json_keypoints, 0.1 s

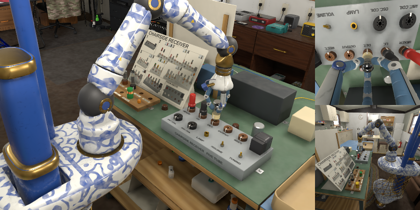R 513 -124 928, -1 0 -100, 57 82 -1, 21, tips 0 -18 146, 16 10 147, -16 10 147. Base. Camera -355 -711 1528, 59 63 -51, 74 -67 3
{"arm": {"points": [514.5, -123.9, 1048.1, 501.4, -140.8, 928.2, 525.0, -106.9, 928.0], "thumb": [0.0, -18.1, 146.0], "index": [15.8, 10.0, 146.5], "middle": [-16.4, 9.8, 146.6]}, "base": [0.0, 0.0, 0.000]}

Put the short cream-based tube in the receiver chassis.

{"arm": {"points": [514.8, -123.7, 1041.7, 505.9, -134.6, 921.8, 521.2, -112.6, 921.6], "thumb": [0.0, -3.4, 138.7], "index": [-6.0, -0.8, 134.3], "middle": [5.6, 0.1, 135.2]}, "base": [0.1, -0.1, 0.000]}
